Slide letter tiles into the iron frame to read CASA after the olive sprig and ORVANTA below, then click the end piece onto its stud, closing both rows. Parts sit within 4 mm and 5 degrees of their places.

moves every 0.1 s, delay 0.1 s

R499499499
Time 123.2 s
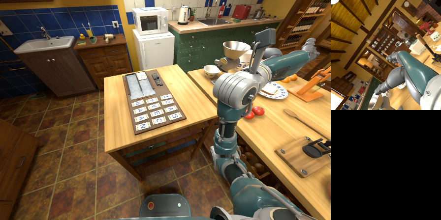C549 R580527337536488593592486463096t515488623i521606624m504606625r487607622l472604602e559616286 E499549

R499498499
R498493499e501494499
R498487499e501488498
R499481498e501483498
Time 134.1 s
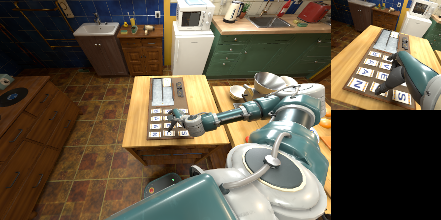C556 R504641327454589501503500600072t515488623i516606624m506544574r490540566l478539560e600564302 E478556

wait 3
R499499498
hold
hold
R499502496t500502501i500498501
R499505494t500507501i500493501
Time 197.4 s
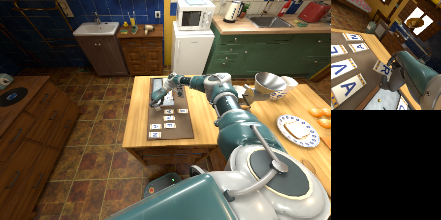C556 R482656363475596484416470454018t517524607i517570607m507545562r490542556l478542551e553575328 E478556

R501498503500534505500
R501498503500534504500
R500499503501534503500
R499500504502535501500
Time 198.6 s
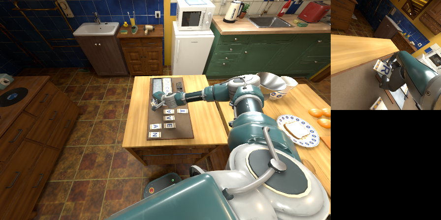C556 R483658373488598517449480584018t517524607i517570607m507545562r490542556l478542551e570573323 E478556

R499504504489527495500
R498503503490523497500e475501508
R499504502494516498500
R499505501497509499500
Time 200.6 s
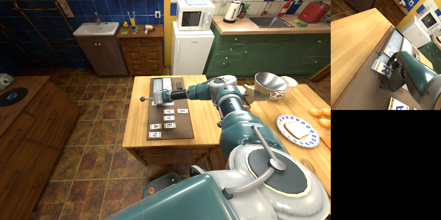C556 R485667376500600499494501600018t516524606i517570607m507545562r490543555l478542551e556577327 E478556

R499500501t500499500i500501500
R499500502t500499500i500502500
R499499502502500500500t500498500i500503500
R499498501504500500500t499497500i499503500
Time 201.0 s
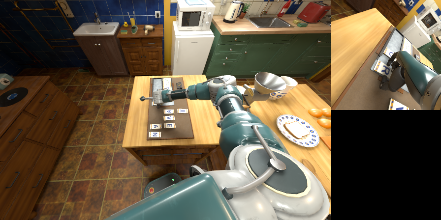C556 R485667377500600499494501600020t516523606i517571607m507545562r490543555l478542551e555577327 E478556

R500498499506500500500t499495500i499504500
R500497499507500500500
R499497500507501500500m500500501r500499501l500500501
R498497501507501501500t501500500m500499504r500499504l501498502
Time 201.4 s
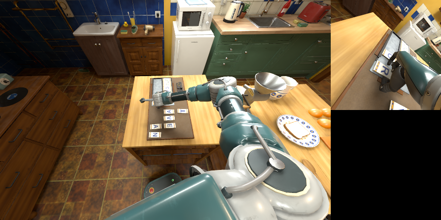C556 R485666378500600508494492599027t515518606i516575607m507545562r490543555l478542551e556578326 E478556

R498497504506501501500t501500500m500499506r500499503l500499503e497501501
R499498510505500500500m500500506r500498506l501498505
R498498519503500500500m500500506r500499505l500500504
R499499525m500500505
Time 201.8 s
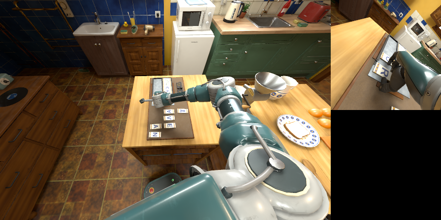C556 R484665382499599516495484599027t516518606i516575607m507544569r490541561l478540555e555579326 E478556

R498499527r500500502l500500502
R498499526501500500500
R499499520r500500501e487498503
R499498513
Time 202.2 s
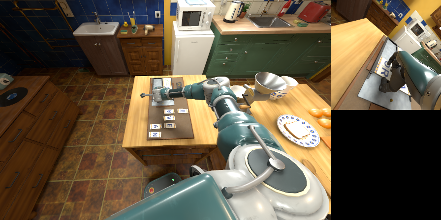C556 R484665392499599516495484599027t516518606i516575607m507544573r490540564l478540558e550579327 E478556

R500495504
R501491496
R504487486499499502500r500500501l501499501
R507485477498499505500m500500501
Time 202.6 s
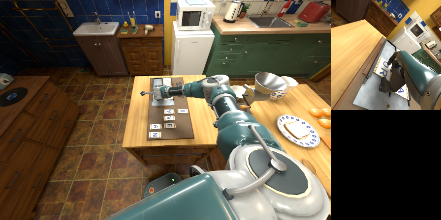C556 R484662395498599517495483598027t516518606i516575607m507544573r490541564l478540558e550578328 E478556

R513490467497499508500r500500501
R517496459495498510500r500500501l500500501e541496488
R519500456495497511500e542496485
R519501456495497512500e541497482
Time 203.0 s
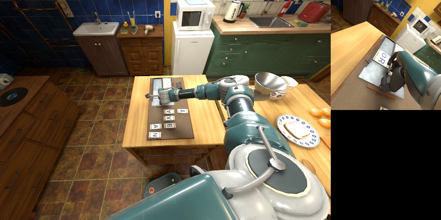C556 R489659380486598511495488599027t516518606i516575607m507544574r490540566l479539559e564575325 E478556

R519502455494498512500
R519501455494498512500
R519501455494498512500
R519501457495498511500
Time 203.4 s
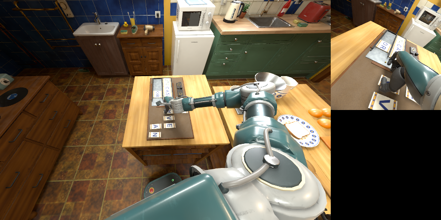C556 R497659361468595502493495600027t516518606i516575607m507544574r490541566l479539560e582574316 E478556

R516501462495499510500e527493479
R512503469496499508500
R507506481497499505500
R504507490
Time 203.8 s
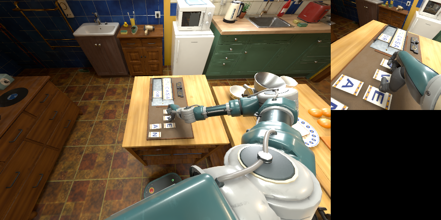C556 R503660346456590496492500600027t516518606i516575607m507544574r490541566l479539560e594573307 E478556

R501504496500500501500
R500501498
hold
hold
R499505499
